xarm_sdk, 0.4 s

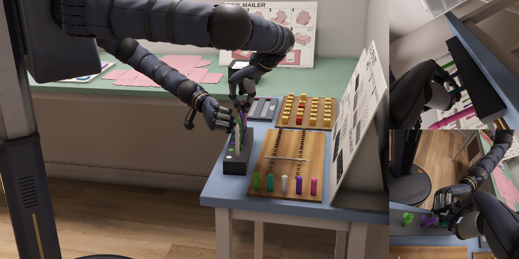R 471 -229 131, 0 -1 -100, -47 88 -1, 1, tips 15 37 124, 23 51 125, 7 54 125, -10 41 57, -21 41 52. L 470 -224 66, 71 -66 -26, 68 73 1, 0, tips 15 -37 123, 17 -56 125, 6 -45 63, -10 -43 56, -22 -42 51. Base. Camera -205 -1308 615, 40 83 -39, 89 -45 -5
right.set_servo_cartesian([470.7, -229.2, 131.0, -179.4, -0.1, -151.9])
right.set_gripper_position(10)
right.move_thumb(15.2, 36.7, 123.9)
right.move_index(23.4, 51.4, 124.8)
right.move_middle(6.6, 54.3, 125.4)
right.move_ring(-9.7, 41.0, 57.1)
right.move_little(-21.2, 40.7, 51.8)
left.set_servo_cartesian([469.7, -224.1, 65.7, 178.7, 75.1, 135.7])
left.set_gripper_position(0)
left.move_thumb(14.7, -37.0, 123.4)
left.move_index(16.5, -56.2, 124.9)
left.move_middle(6.3, -44.7, 62.9)
left.move_ring(-10.1, -43.4, 55.7)
left.move_little(-22.1, -41.9, 50.7)
base.move(0.0, 0.0, 0.0)

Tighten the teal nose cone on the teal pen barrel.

right.set_servo_cartesian([469.7, -228.2, 131.3, -179.7, 0.4, -197.0])
right.set_gripper_position(0)
right.move_thumb(15.9, 47.6, 120.2)
right.move_index(22.3, 47.3, 123.2)
right.move_middle(5.7, 47.2, 122.4)
right.move_ring(-10.2, 43.3, 55.5)
right.move_little(-21.3, 41.9, 50.5)
left.set_servo_cartesian([470.0, -223.2, 66.2, 179.0, 75.1, 136.0])
left.move_thumb(20.2, -57.1, 115.3)
left.move_index(19.9, -36.2, 116.0)
left.move_middle(6.3, -44.7, 62.8)
left.move_ring(-10.2, -43.7, 55.5)
left.move_little(-21.7, -41.9, 50.6)
